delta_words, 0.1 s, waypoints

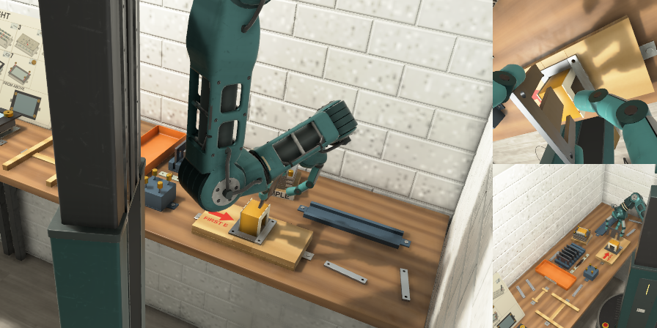R 151 655 995, -20 97 11, 10 13 -99, 72, tips 0 -59 154, 7 4 153, -57 33 153. Base. Camera 794, 5 52 85, 100 -9 0

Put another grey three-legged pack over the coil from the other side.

R right 15 down 45 near 35 tipaway 1 tipleft 2 close 15t500510500i500500500m513493501 B500500500
